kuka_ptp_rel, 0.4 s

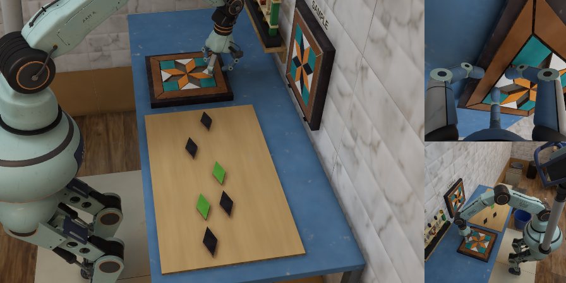R joints -25 49 73 0 58 -154, 496 266 30, -15 0 -99, -99 0 15, 39, tips 0 -29 133, 23 13 132, -23 14 132. Torso joints 254. Base. Camera 249 -1085 1003, 13 71 -69, 99 -17 1

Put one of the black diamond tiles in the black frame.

PTP_REL {A1 -0.03, A2 -0.30, A3 0.03, A4 -0.01, A5 0.26, A6 0.04}
GRIP(46.9)
SET_index({index_x -0.4, index_y 0.2, index_z -0.7})
SET_middle({middle_x -0.6, middle_y 0.2, middle_z 0.4})
